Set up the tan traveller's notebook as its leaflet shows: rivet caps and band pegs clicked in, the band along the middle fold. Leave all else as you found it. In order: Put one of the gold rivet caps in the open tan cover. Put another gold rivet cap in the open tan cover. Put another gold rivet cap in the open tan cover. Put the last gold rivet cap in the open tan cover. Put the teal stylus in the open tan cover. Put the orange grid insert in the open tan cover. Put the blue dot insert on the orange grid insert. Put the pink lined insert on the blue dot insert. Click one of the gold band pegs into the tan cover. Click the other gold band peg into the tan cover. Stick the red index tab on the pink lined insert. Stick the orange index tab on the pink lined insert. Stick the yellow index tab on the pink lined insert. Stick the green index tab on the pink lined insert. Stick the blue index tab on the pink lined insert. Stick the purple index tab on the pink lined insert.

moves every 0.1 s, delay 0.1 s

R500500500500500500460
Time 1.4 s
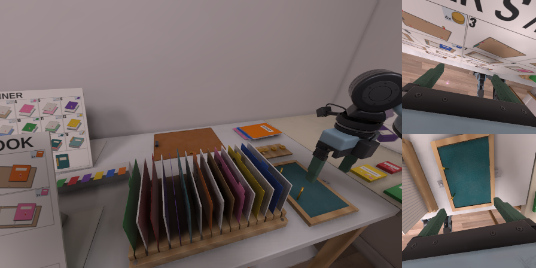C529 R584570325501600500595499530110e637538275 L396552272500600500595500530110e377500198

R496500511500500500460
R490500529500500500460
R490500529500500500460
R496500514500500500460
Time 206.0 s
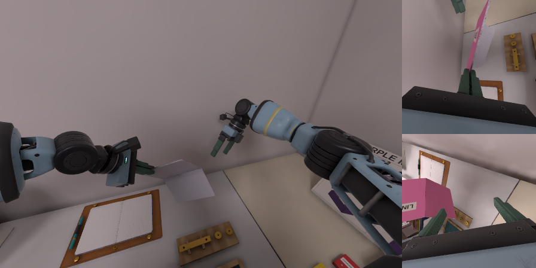C529 R521598382454587482554544572110e578552322 L461583342547573550516548414002e386525256

L488499501488488491500
L489499501489488492500e499500499
L489498501489488492500e499498498
L489498501489488492500
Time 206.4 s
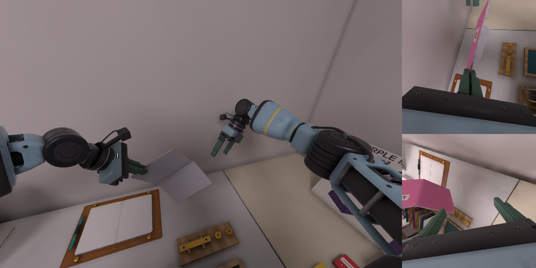C529 R521598382454587482554544572110e578552322 L456583342548575545538529412002e385526255

L489500500488488493500
L489499500488488493500
L489498500489488493500
L489499499489488493500
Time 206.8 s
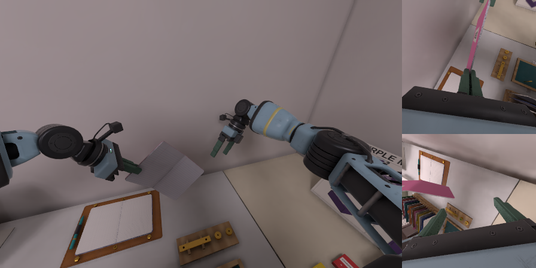C529 R521598382454587482554544572110e578552322 L451582342548578540554511416002e384526255

L489500497489487494500
L489501496489487494500e499495497
L488500496489488494500
L488500496489488495500
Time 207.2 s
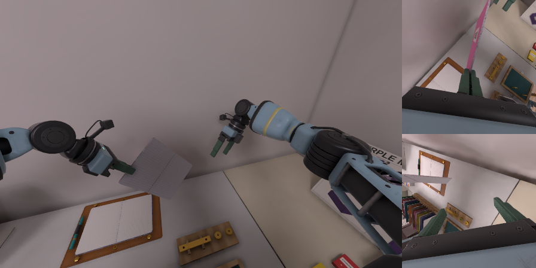C529 R521598382454587482554544572110e578552322 L447582341548580536569491428002e383526254

L489500495489487495500
L489501495489487494500
L489501495489487494500
L489501495488487495500
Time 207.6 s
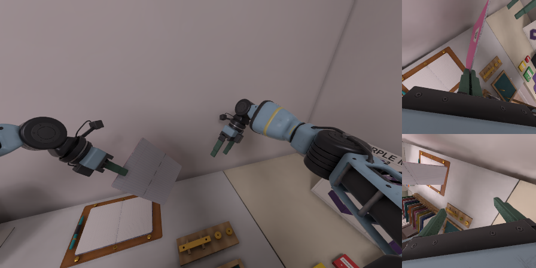C529 R521598382454587482554544572110e578552322 L441582339548582531581472449002e382525252

L489501495489487495500e500495499
L489501495489487495500e500497498
L488500495489487496500e496503498
L488502495488486497500e496505498
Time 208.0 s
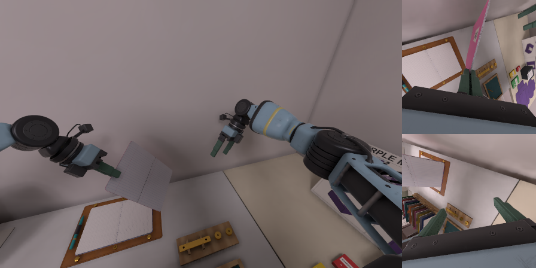C529 R521598382454587482554544572110e578553322 L436583337548584525587459473002e381524251

L489500496489486497500
L489501495489487497500
L489501494489487496500e496504498
L489500495489487496500e496505498
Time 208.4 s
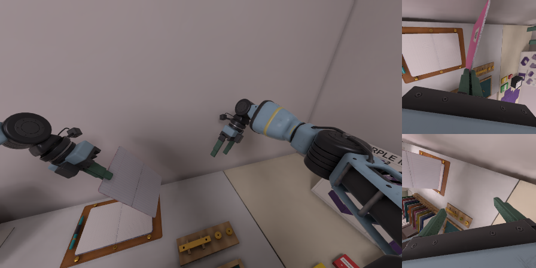C529 R521598382454587482554544572110e578552322 L431583335547586521588453496002e381524251

L488501495489486497500e498502499
L490500496490488497500
L495500497495493498500
hold
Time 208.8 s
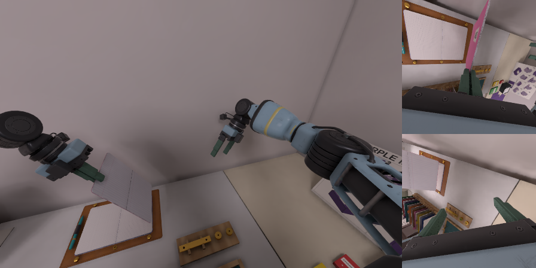C529 R521598382454587482554544572110e578552322 L426583332548587515583450523002e380525249

hold
hold
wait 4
L501499499
hold
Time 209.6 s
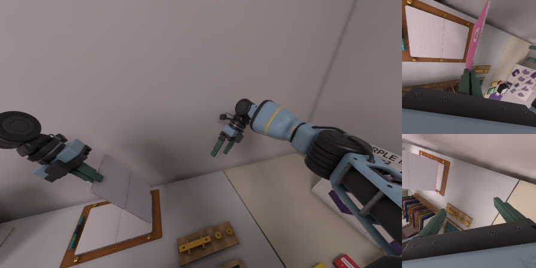C529 R521598382454587482554544572110e578552322 L426583332548587516583450524002e380525249

L500499500500500500500
hold
hold
Le503495500
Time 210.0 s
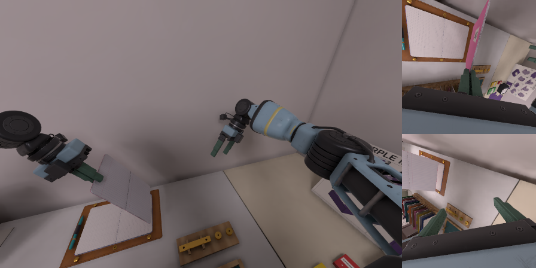C529 R521598382454587482554544572110e578552322 L427583332547587515583450524002e380525249

Le506487500
Le508484501
Le509484502
Le510483501
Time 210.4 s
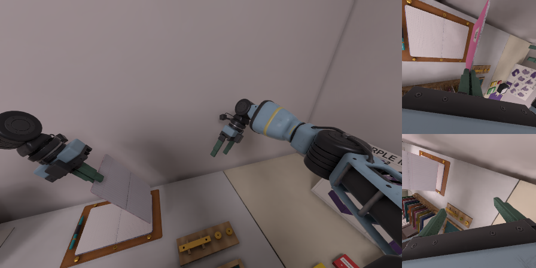C529 R521598382454587482554544572110e578552322 L427583332548587515583450524002e383519250

R500499500 Le511483502
L499500500e509488502
Le505493501
hold
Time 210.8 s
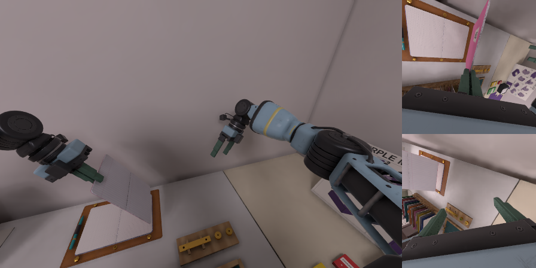C529 R521598382454587482554544572110e578552322 L426583332548587515583450524002e387514251

hold
L496520497e490517501
L490539494e480533498
L478543492e475541494
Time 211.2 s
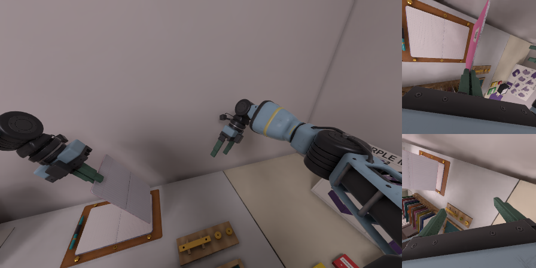C529 R521598382454587482554544572110e578552323 L425589331547587515584450524002e382521251

Re500497500 L471536491500500500500e476541489
L472539490e480541489
L477539493e486538492
L486539494e492531496
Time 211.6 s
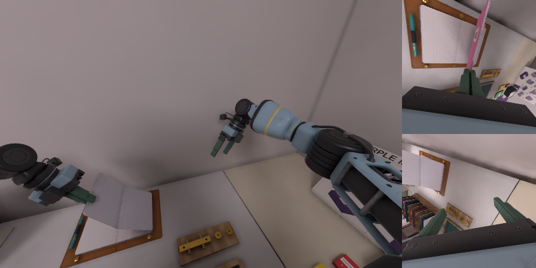C529 R521597383454587482554544572110e578551322 L415604329548587515583450524002e375534247

L492528498e497518499
L497520499
L499514499
L499507499
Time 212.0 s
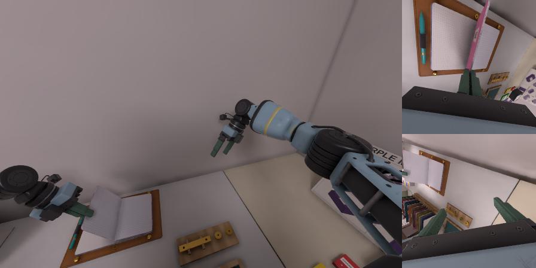C529 R521598382454587482554544572110e578552322 L411618327548587515583450524002e373544246

hold
L500500500
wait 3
L501500500500501500500
hold
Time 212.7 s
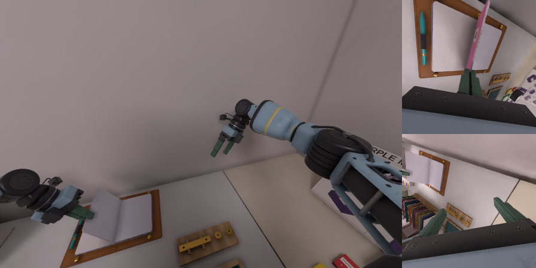C529 R521598382454587482554544572110e578552322 L410620327548586515583450524002e373545246

hold
hold
Le501496501
Le503490503
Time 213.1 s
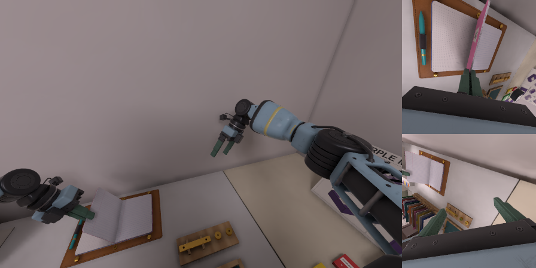C529 R521598382454587482554544572110e578552322 L411620327548586515583450523002e373545247

Le505487506
L500499501e506486506
Le506487506
hold
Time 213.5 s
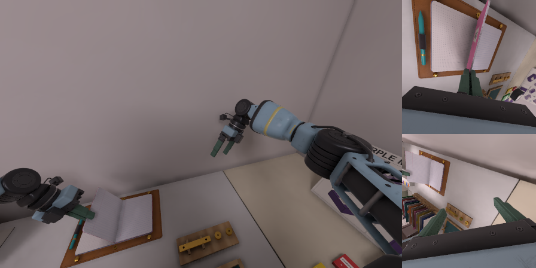C529 R521598382454587482554544572110e578552322 L411620327548586515583450523002e375541249

hold
hold
hold
hold
L500500500500500500521
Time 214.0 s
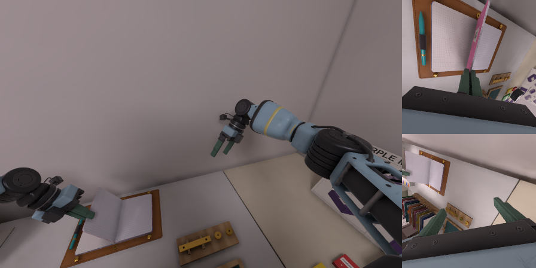C529 R521598382454587482554544572110e578552322 L411619327548587515583450523002e376539250

hold
hold
hold
hold
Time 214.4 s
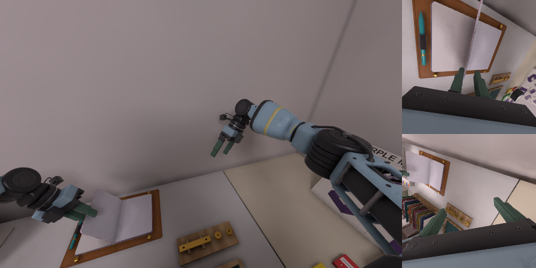C529 R521598382454587482554544572110e578552322 L411619327548587515583450523023e376539250

hold
L500502499
L499505499501499499500
L494511497501499497500
L485518495501500495500e490528489
L480522494502500494500e488537486
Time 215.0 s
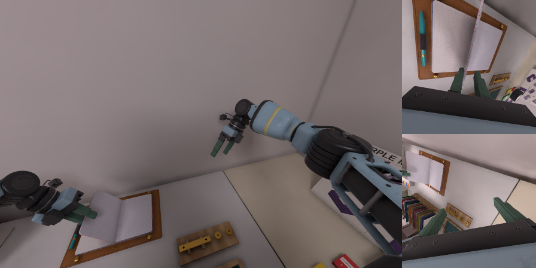C529 R521598382454587482554544572110e578552322 L409623326551585516582447523023e374545247

L480525493502500494500e492537487
L484523494502500495500e495533489
L486521495501500496500
L488519496
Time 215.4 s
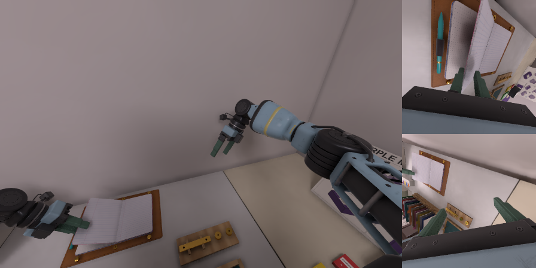C529 R521598382454587482554544572110e578552322 L402632324557580518577440522023e372557243

L491513499
L493509498
L494505498
L492496497
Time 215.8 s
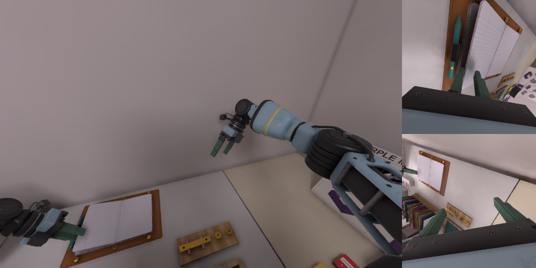C529 R521598382454587482554544572110e578552322 L397638323559579518576439522023e372562243

L487484496
L486482496
L493491498
hold
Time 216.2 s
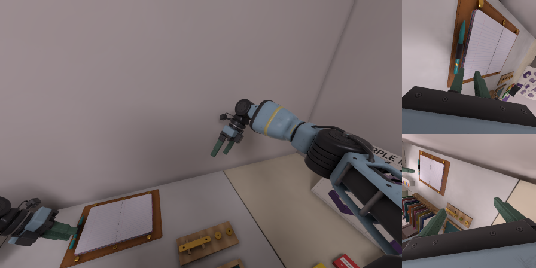C529 R521598382454587482554544572110e578552322 L392634321559579518576439522023e370560241

hold
hold
R486504485504494499460 L499498494493491503500
R473509469507489498460 L498497488486483505500
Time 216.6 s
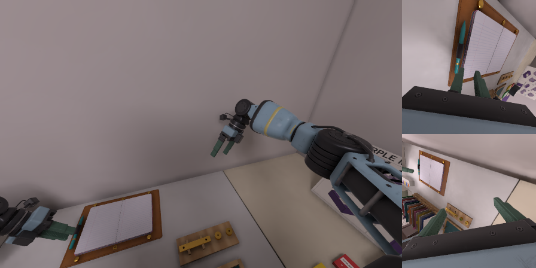C529 R520598382454587482554543573110e580552322 L392633321558580518576440524023e370558239

R468511463508487498460 L497497486484480506500e496477494
R469512465508487498460 L496498485484479507500e497478496
R468512465508487499460 L497496486485479507500e496485493
R469512465508488499460 L497497486486479507500e496489492
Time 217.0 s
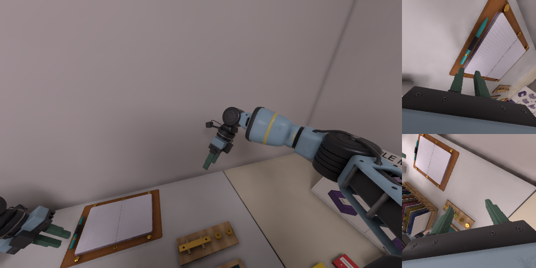C529 R507603368460590485541533585066e583553322 L391632316546588514570455556023e368551238

R469511464507487498473 L497496486487478508500e497490494
R469509465507487497500 L497496487487478508500e498492494
R468510465507487497500 L497497487488478508500e498494494
R469512466507487498500 L497497486489478509500e498494495
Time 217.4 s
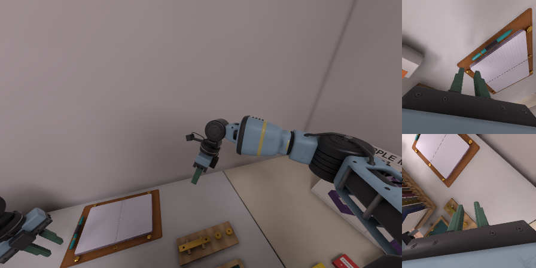C529 R493607353466593488524521595024e580554322 L389631310531595508550477583023e367547235

R468511465507486498500 L497495486490477509500e498495494
R469511465506486497500 L497496486491476510500e498497494
R468510465506486497500 L496496486492476510500
R469511465506487497500e467498501 L496496486493476510500e499497497
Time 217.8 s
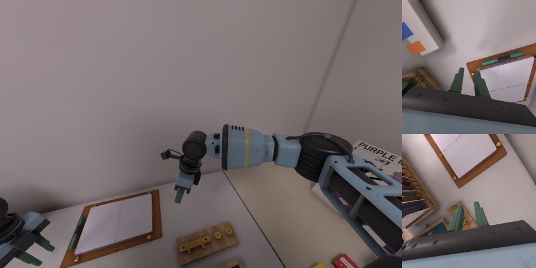C529 R479612337472596492504510599024e569554323 L387629303515599501520496598023e366545232

R469510465506487497500e465497499 L497495486494476511500e499497497
R471510468506487497500e465499498 L497496486495476512500e500494500
R483507480503492498500 L497496486496476512500e500495499
R495501494 L497495486497477512500e499502498
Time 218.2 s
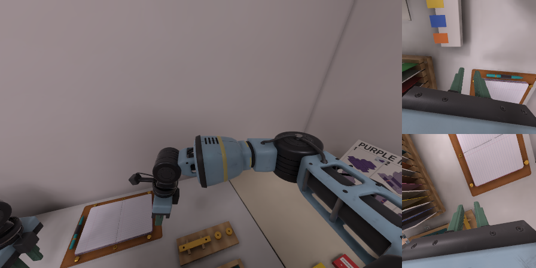C529 R466617322478597496484501599024e554554323 L386627297498600495483505598023e366543231

R500499501 L497495487498477513500
R501500501500500500500 L498496487499478512500
L498497492500486507500
R500500500
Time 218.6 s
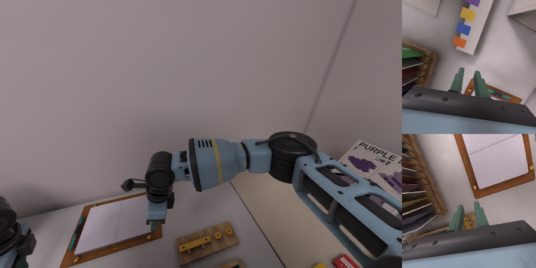C529 R464617320478598496481500598024e552553323 L384625290482598489447500585023e365542230

L500500500
L501500501499500500500
hold
L500500500
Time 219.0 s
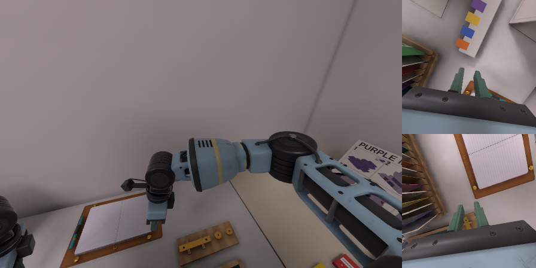C529 R464617320478598496481500598024e552553323 L384625290481597488446500584023e366542231

hold
hold
hold
L499500499
hold
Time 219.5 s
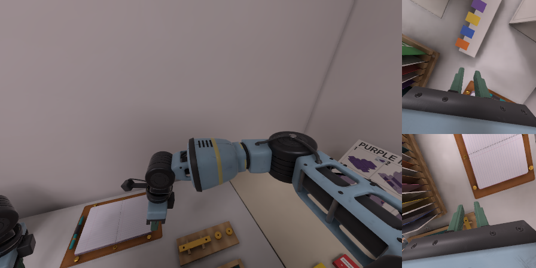C529 R464617320478598496481500598024e552554323 L384625290481597488446500584023e366542230

hold
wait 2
B500502500
B500505501
B500508501
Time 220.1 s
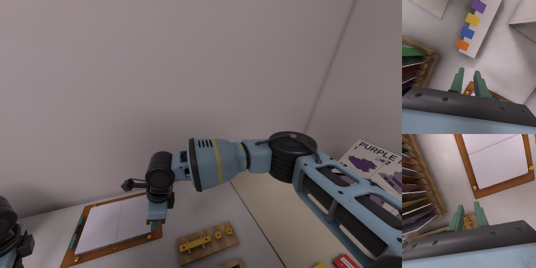C529 R464617320478597496481500598024e552554323 L384624290481597488446500584023e365542230

B501510501
B501513502
B500515502
B500517502
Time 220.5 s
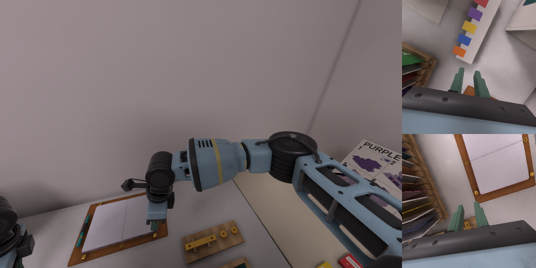C529 R464617320478597496481500598024e553553323 L384625290481597488446500584023e366542231

B501520503
L500500500 B501522504
B500524504
B500526503
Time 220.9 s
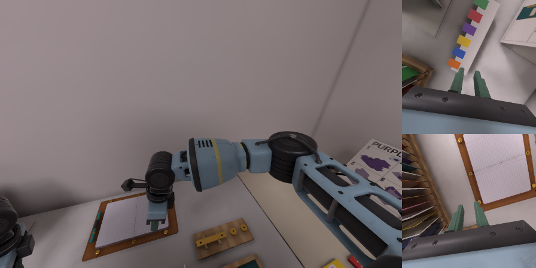C529 R464617320478598496481500598024e554553323 L384625290481597488446500584023e367542231

B501528503
B501530504
B501531505
R499500500 B501533505
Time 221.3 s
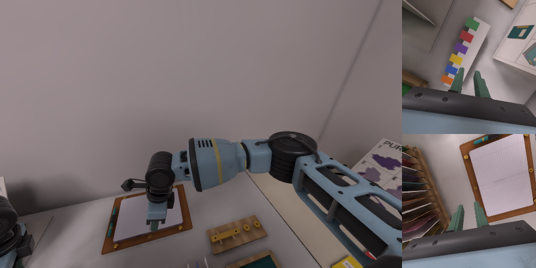C529 R464617320478598496481500598024e552553323 L384625290481597488446500584023e366542230

B501534505
B501535505
B501537505
B501538505
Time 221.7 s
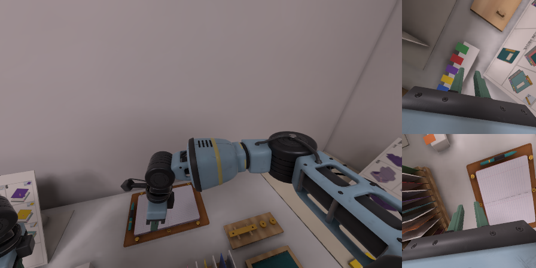C529 R464617320478598496481500598024e552553323 L384625290481597488446500584023e365542230

B501538505
B501539505
B501539506
B501539506
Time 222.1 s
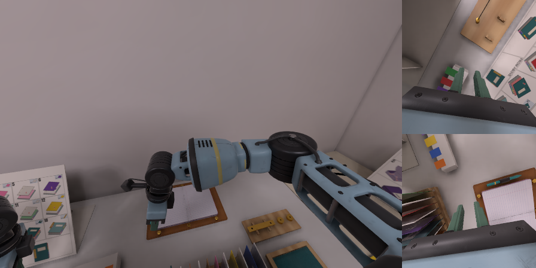C529 R464617320478598496481500598024e555553323 L384625290481597488446500584023e368542231

B501538505
B501539505
B501539506
B501538506
